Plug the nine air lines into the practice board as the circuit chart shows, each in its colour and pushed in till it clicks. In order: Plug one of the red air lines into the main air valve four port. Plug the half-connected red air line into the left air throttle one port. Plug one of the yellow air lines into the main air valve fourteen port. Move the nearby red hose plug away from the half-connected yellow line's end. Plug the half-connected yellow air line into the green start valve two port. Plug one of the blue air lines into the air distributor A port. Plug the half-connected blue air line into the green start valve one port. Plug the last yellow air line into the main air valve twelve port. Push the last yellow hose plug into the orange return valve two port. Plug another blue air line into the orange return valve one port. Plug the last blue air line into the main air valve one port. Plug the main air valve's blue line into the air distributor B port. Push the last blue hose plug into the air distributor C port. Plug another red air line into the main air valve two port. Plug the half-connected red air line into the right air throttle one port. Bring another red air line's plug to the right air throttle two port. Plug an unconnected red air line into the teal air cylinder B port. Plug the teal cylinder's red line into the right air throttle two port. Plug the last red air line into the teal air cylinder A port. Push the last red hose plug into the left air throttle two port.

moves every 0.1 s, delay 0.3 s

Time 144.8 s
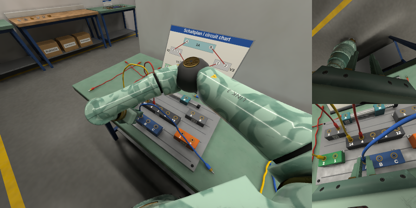C547 R479607333543573553579499438013e524542317 L386582268500600500489500599034e365536199 E485547

hold
R500507500
R500511500
R500514500
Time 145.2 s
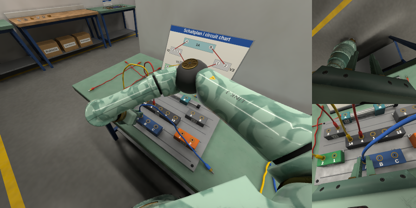C547 R479607333543573553579499438013e523543317 L386582268500600500489500599034e365536199 E485547

R500516500498500502500
R501515500
hold
hold
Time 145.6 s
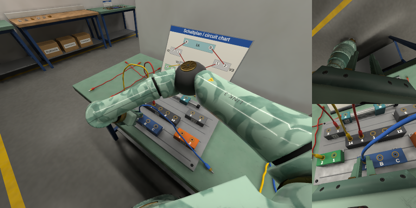C547 R479609333543572554579499438014e523545317 L386582268500600500489500599034e365536200 E485547

hold
R501504501
R501500500498500502510
R500499500
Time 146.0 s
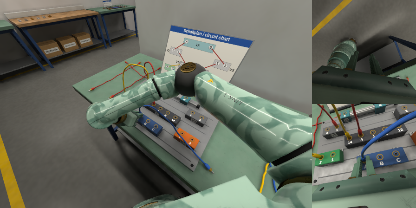C547 R479610333543572554579500438013e523545317 L386582268500600500489500599034e365536200 E485547

R500498500
hold
hold
R501498501
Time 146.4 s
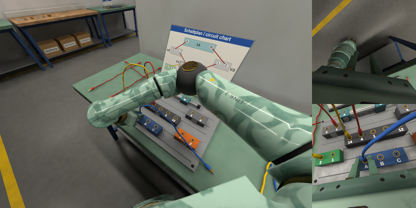C547 R480610333542574553579500438023e524544317 L386582268500600500489500599034e365536199 E485547

R502496503500500500477
hold
hold
hold
